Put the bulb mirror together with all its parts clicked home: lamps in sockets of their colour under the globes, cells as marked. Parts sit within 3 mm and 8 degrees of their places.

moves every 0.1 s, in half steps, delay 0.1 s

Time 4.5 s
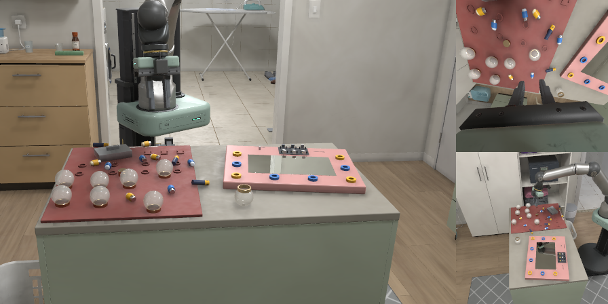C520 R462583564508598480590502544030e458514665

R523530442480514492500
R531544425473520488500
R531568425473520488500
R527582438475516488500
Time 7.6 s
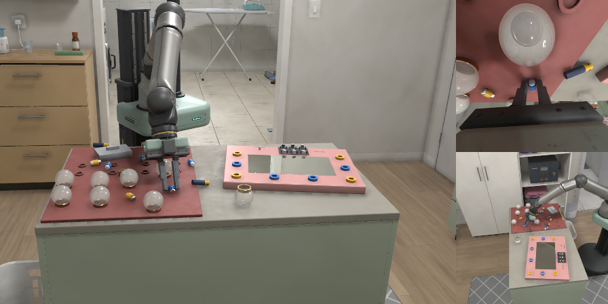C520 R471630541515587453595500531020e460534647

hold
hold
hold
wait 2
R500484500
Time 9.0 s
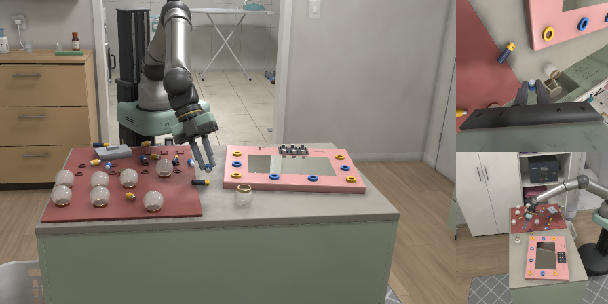C520 R501614542541583462586451485016e465534648

R601488511536536455500
R598490514539536454500
R598492517543536456500
R597494519546534458500
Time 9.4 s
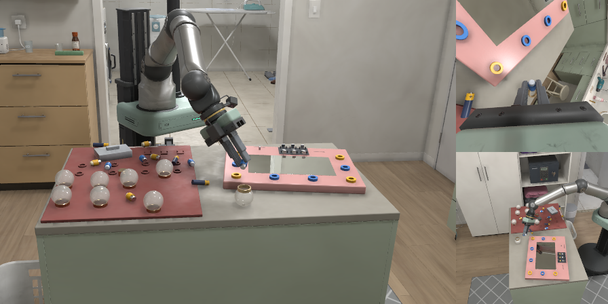C520 R523611545559576472556437447016e469541646

R597498521548532460500
R592500524551530462500
R590502526554528465500
R587504526555528467500
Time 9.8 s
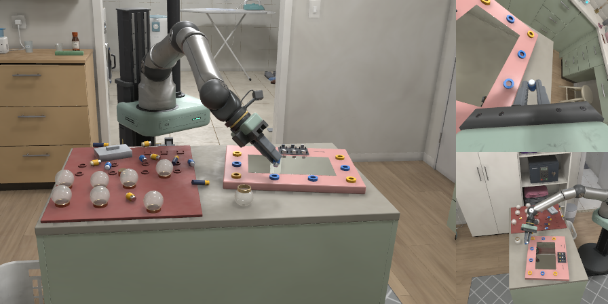C520 R544611550574565484523453415016e473550643

R586506528557526471500
R576508527553520475500
R565512524547516478500
R546522518536512484500
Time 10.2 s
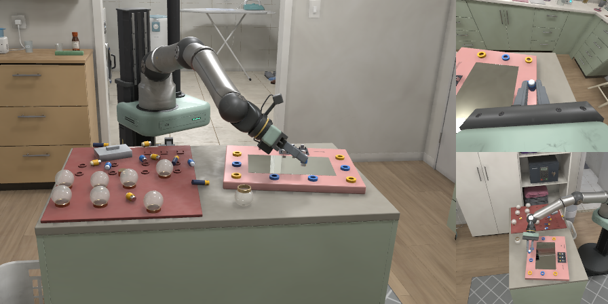C520 R561613556584553495501489401016e477562640

R529530513522508491500
R514528505511504494500
R504518501
R500512500
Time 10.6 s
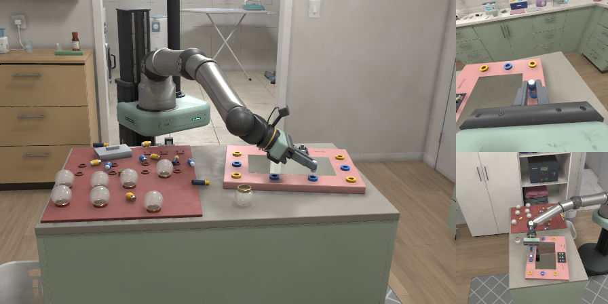C520 R566619558587549498498500400016e478568639

hold
hold
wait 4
R499504499
R500510497
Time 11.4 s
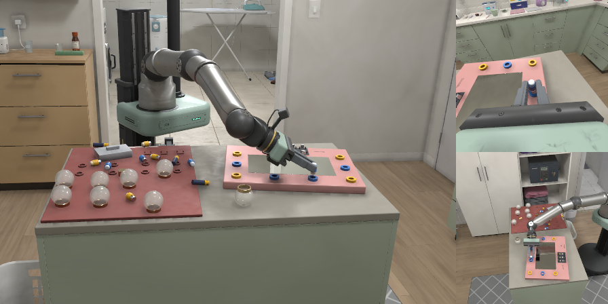C520 R565620558587550498498500400016e478569639

R500514497
R501514499
R500508500
R500504500
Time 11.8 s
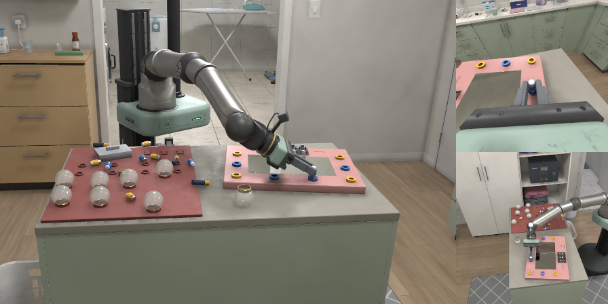C520 R565622557587550498498500400016e478571639

hold
hold
R500512500
R500524500
